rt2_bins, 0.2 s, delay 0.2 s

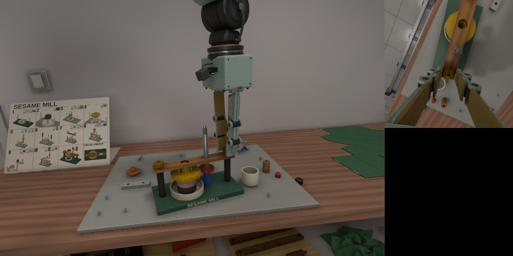R 414 -685 143, 0 -1 -100, 94 33 0, 36. Base. Camera -128 -547 372, 95 -7 -30, -10 -99 -6

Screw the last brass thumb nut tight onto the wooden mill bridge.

0 128 128 128 128 128 129 221 128 128 128
